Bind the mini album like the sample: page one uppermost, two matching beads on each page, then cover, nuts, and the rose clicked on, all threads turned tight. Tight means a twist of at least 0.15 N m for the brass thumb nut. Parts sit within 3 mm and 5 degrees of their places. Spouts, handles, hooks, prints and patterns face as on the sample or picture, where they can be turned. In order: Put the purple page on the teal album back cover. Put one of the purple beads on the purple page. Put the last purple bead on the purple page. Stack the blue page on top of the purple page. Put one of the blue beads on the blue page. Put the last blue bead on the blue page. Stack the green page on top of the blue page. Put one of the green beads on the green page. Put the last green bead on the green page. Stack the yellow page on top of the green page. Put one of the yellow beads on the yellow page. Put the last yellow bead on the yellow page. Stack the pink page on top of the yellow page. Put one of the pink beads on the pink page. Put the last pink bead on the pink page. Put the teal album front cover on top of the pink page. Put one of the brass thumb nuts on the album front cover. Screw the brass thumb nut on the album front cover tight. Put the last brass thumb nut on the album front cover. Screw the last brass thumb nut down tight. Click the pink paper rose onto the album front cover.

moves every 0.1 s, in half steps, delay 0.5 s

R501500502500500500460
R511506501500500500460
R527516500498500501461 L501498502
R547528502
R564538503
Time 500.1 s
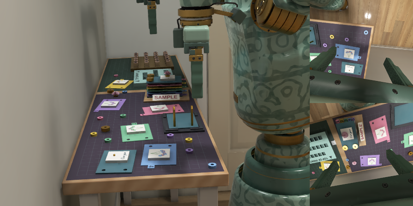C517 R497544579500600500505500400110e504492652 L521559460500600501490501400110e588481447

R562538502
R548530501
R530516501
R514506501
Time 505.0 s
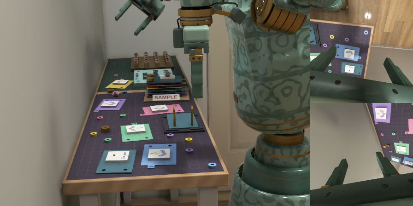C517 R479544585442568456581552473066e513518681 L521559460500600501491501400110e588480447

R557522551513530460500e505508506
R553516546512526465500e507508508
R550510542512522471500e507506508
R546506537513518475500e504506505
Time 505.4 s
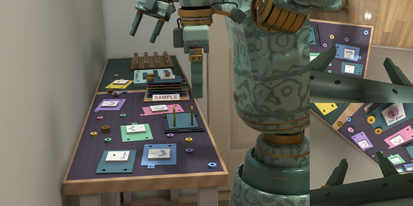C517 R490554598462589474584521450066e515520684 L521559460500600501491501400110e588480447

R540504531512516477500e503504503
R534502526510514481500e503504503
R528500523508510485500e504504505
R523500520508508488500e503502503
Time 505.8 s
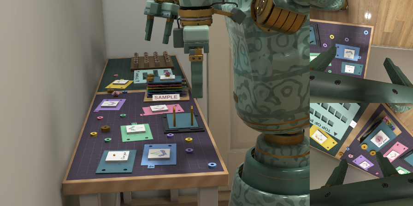C517 R501558608482598488576506435066e516522686 L521559460500600501491501400110e588480447

R517498517506506492500e502502499
R513498512505504493500e501502502
R508500506
R504500502502502499500
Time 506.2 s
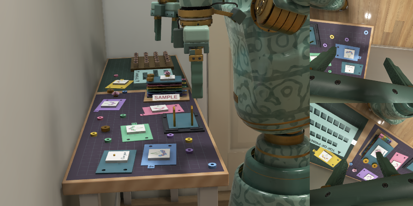C517 R509558614495600496570501429066e517523687 L521559460500600501491501400110e588480447

hold
hold
hold
B500501502
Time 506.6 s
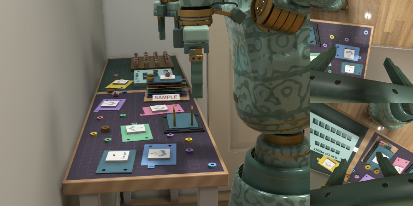C517 R511558617499600500568500426066e518523687 L521559460500600501491501400110e588481447

B502509513
B504522529
R500498494502500499500 B505532542
B505533544
B504524533
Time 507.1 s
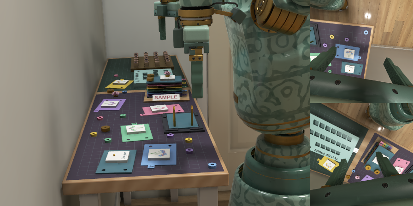C517 R511558617500600500567500426066e517523687 L521559460500600501491501400110e588481447

hold
hold
hold
hold
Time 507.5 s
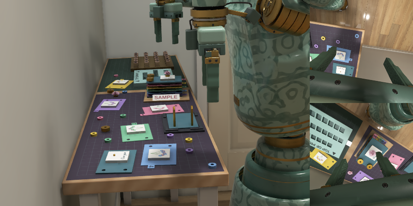C517 R506558599500600500574500432066e504523666 L530559443500600501500501400110e600481435

hold
hold
hold
Le503510495
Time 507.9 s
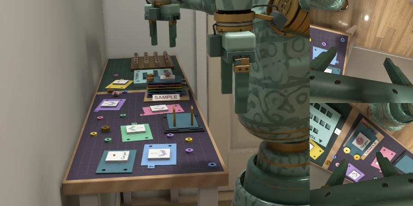C517 R505558592500600500576500435066e502523662 L534559437500600500504501400110e603481433

Le510538478
L503500500e514564464
L503500500e513576460
Le505578464
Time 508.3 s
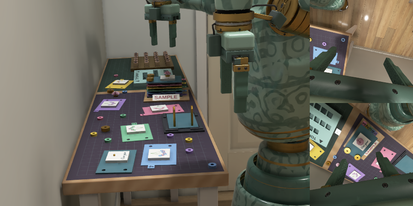C517 R505558592500600500576500435066e502523661 L535559436500600501504501400110e603481432

L503502500502500499500e502576469
Le499570474
Le494564478
Le493558482
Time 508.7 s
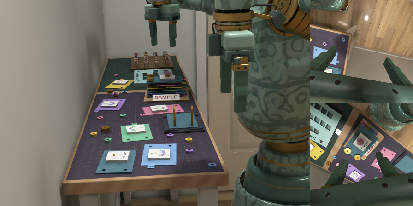C517 R505558591500600500576500435066e502523661 L535559436499600501503501400110e606492426

Le491550487
L501500502e491544489
L503500500500498500500e493540492
Le495534494
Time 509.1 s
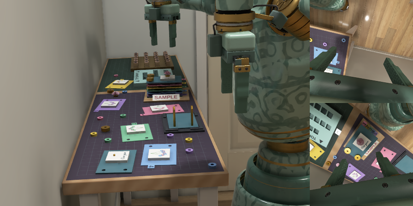C517 R505558591500600500576500435066e502523661 L535559436499600501503501400110e606507421

L501502502502500499500e490528495
Le490526495
Le493526495
Le496524495
